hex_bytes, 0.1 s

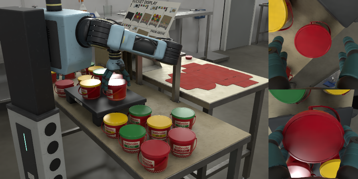R -93 489 1300, 1 100 -1, -88 0 -47, 106, tips 19 -60 132, 19 62 132, -19 62 132, -19 -61 132. L -412 537 1615, -1 100 0, -29 0 -96, 112, tips 19 66 131, 19 -66 131, -19 -66 131, -19 65 132. Base. Camera 675, 0 37 93, 100 1 0

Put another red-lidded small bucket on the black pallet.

7B18AC80E8028007F22FB800800800800800800800800800800800800800800800800800800000800800800800800800800800800800800800800800800
